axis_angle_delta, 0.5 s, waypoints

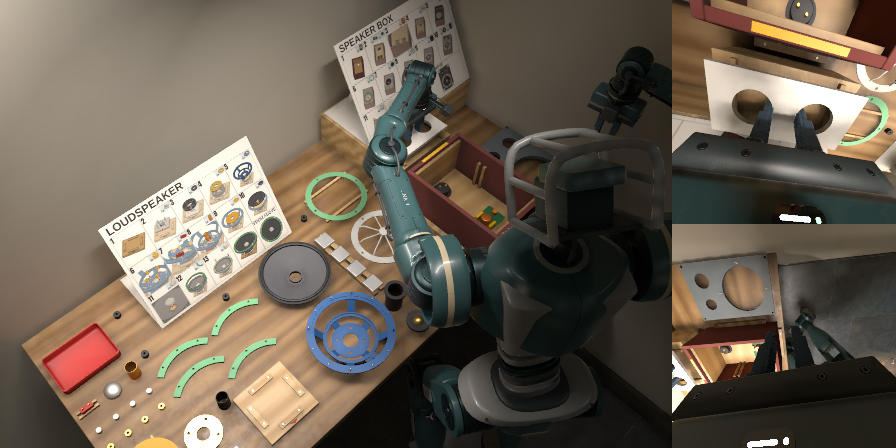R 407 -274 312, -1 -1 -100, -73 -69 1, 22. L 624 129 150, 1 0 -100, -58 82 0, 29. Base. Camera -573 504 1430, 58 -8 -81, -14 -99 0

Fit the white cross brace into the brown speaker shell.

left position: 0.0 -0.1 1.6; rotation: 0.15 0.68 -0.72 0.1; gripper: 0.0
base: 0.0 0.0 0.0
